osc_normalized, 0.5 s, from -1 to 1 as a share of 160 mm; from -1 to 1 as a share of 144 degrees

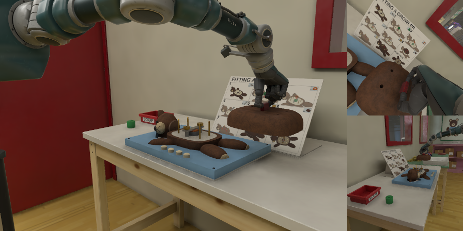R 407 -644 163, -1 0 -100, 95 -30 -1, 16, tips 17 25 106, 17 68 108, 7 45 63, -10 43 56, -22 41 51. Base. Camera -402 -799 308, 84 50 -20, 50 -86 -2

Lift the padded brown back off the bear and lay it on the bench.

[-0.102, -0.352, -0.541, 0.003, 0.000, 0.000, 0.98, 0.000, 0.000, 0.000, 0.000, 0.000, 0.000, 0.000, 0.000, 0.000, 0.000, 0.000, 0.000, 0.000, 0.000, 0.000, 0.000, 0.000, 0.000]
